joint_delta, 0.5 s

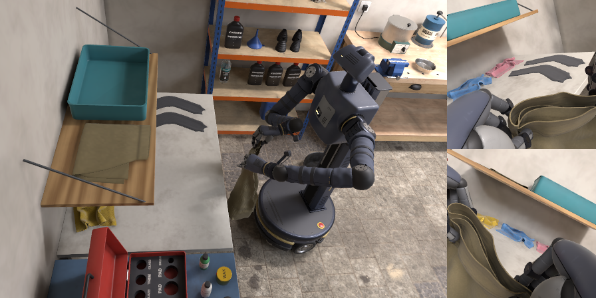R joints 32 3 -64 124 -35 -104 66, 470 34 956, 54 10 -83, 83 -24 51, 0, tips 16 35 125, 22 50 126, 3 47 126, -12 47 122, -27 49 109. L joints 115 54 -135 103 -9 20 122, 537 148 960, -4 -47 -88, -69 65 -32, 0, tips 23 -55 118, 21 -71 125, 5 -41 122, -12 -55 122, -27 -87 110. Torso joints 655. Base. Camera 1114 1092 2204, -28 -62 -73, -95 28 13

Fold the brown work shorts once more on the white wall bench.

R481510492418490549572500t500520493i497488495m501494497r500501500l500500500 L385442562377519558441500t496485491i500513497m501504497r500499500l500499500 B500500500
